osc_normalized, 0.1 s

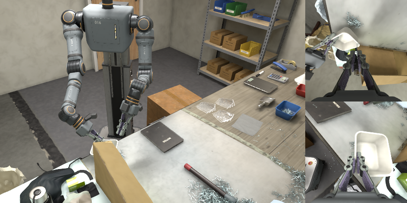R 596 74 70, 9 75 -66, 98 3 17, 2. L 616 173 173, 49 -29 -82, 50 87 0, 7. Camera 1468 377 930, -83 -6 -56, -9 100 3

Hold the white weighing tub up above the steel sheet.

[-0.020, 0.054, 0.037, 0.005, -0.001, 0.089, 1.00, 0.000, 0.000, 0.000, 0.000, 0.000, 0.000, 1.00]
